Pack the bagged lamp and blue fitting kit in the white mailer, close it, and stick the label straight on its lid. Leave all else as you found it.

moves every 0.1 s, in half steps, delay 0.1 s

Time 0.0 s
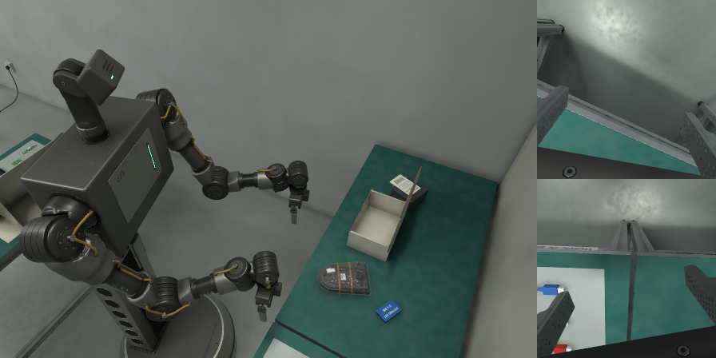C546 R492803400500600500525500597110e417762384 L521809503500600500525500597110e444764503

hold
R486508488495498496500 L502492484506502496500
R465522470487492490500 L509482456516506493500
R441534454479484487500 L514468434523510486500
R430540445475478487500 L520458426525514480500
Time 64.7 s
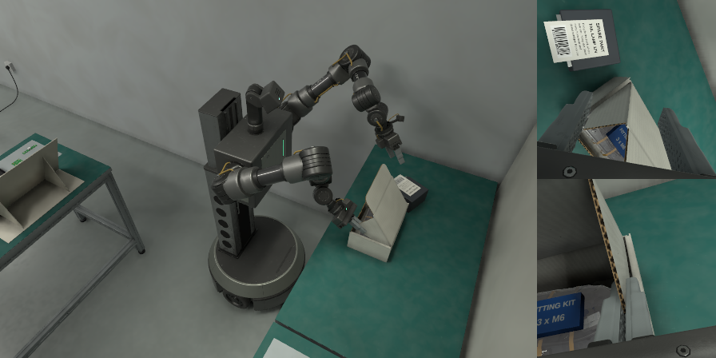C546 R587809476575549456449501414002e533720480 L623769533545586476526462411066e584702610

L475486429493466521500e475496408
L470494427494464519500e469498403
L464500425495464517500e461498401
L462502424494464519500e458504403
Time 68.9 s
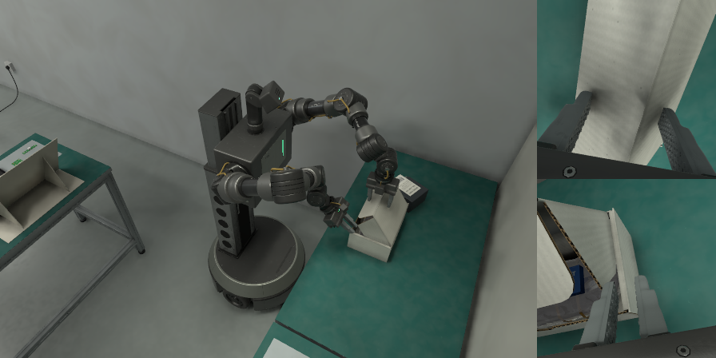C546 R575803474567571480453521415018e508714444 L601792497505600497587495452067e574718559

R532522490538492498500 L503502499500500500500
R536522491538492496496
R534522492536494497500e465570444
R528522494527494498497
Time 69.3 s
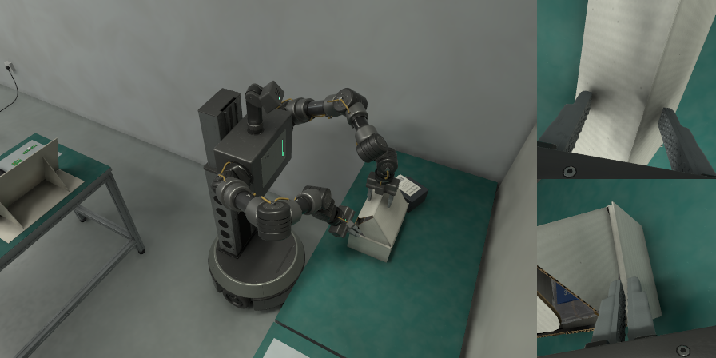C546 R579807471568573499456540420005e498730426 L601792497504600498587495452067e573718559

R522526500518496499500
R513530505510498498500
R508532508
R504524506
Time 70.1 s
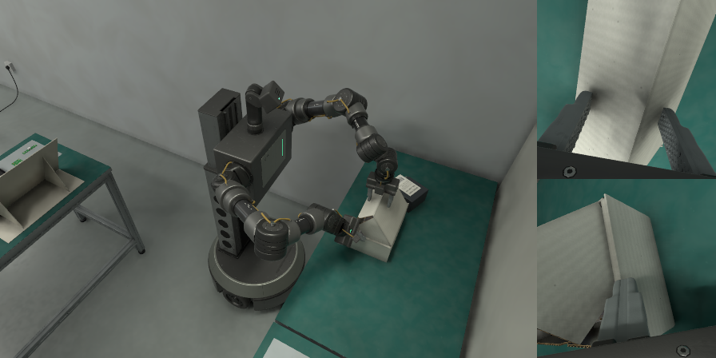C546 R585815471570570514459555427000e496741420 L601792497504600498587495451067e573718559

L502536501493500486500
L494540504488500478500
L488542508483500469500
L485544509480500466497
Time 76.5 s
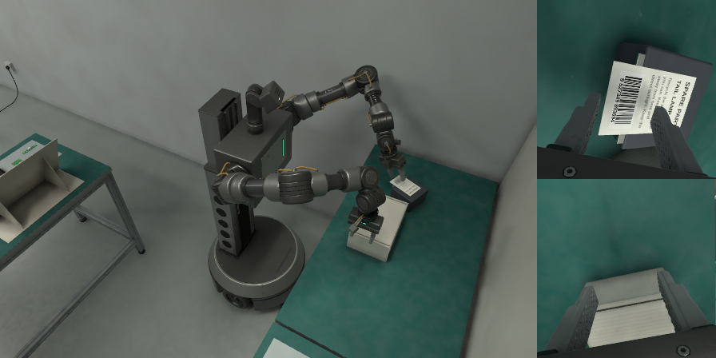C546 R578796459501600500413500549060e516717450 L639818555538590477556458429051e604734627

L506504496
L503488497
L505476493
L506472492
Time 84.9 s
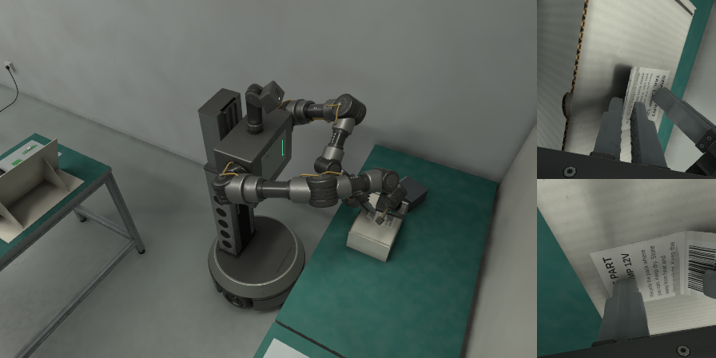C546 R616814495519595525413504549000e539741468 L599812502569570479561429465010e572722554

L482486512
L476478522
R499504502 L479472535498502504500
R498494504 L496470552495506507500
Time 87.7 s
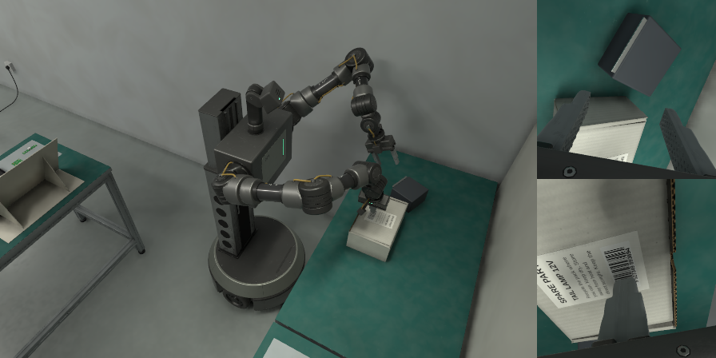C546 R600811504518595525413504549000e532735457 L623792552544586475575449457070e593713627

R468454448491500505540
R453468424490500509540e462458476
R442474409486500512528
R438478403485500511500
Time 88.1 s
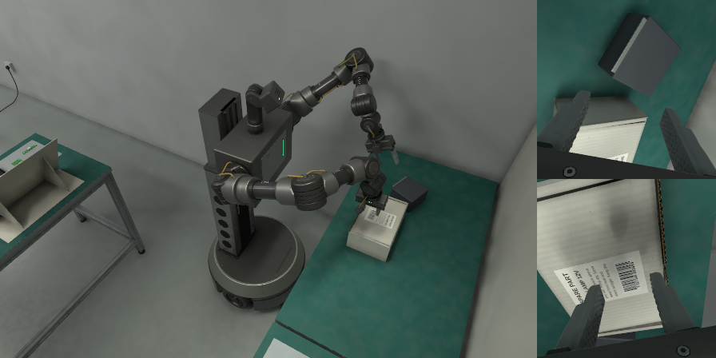C546 R593801492514597519413503549054e526727455 L623792552544586475575449457070e593713627

R438478403485502511500
R439478401484502513500
R438478403484500513500
R441480406485500511500e456460491
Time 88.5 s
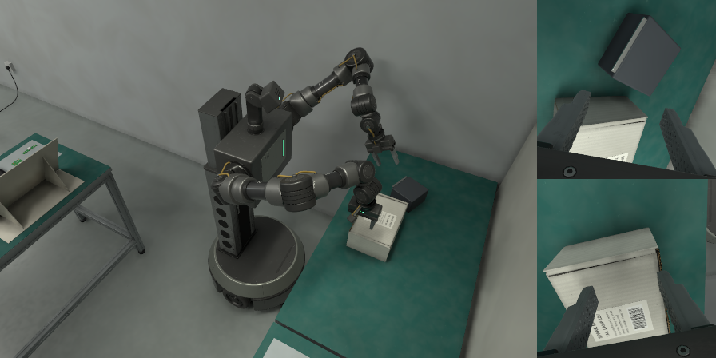C546 R581797473507599509413502550060e517721448 L622792552544586475575449457070e593713627

R446480415487500510500e458456498
R460484436490500509500e471466503
R474490459493500506500
R489496480
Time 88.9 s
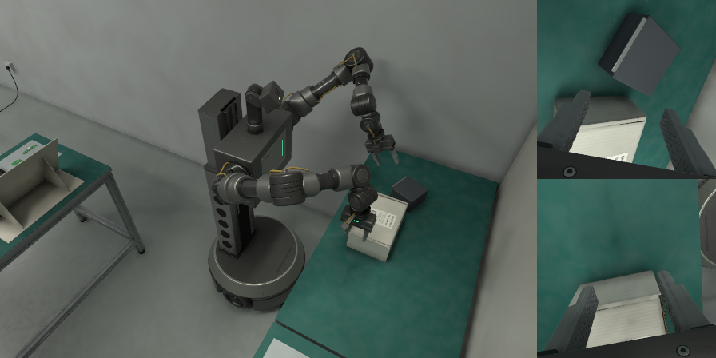C546 R571793458501600501413500549060e509713446 L622791552544586475575449457070e593713627

R497498492497500501500
hold
hold
hold
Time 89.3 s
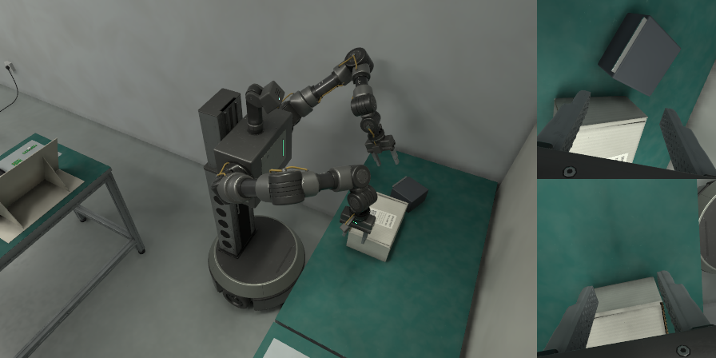C546 R570793457500600500413500549060e508713446 L622792552544586475575449457070e593713627

hold
hold
hold
hold
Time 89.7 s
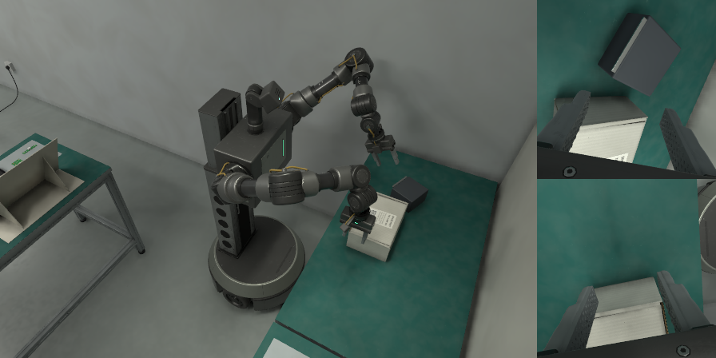C546 R570793457500600500413500549060e508713446 L622792552544586475575449457070e593713627

hold
hold
hold
hold
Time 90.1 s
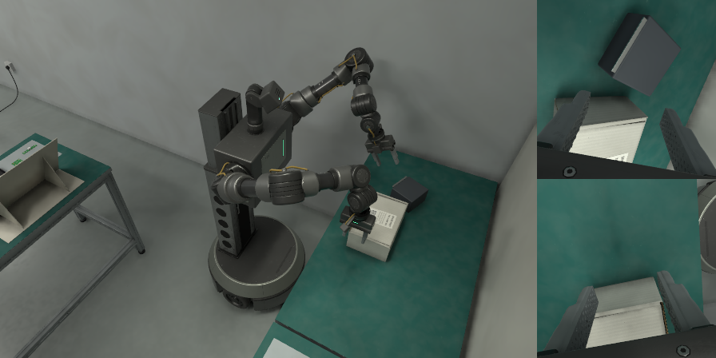C546 R570793457500600500413500549060e508713446 L622792552544586475575449457070e593713627

done
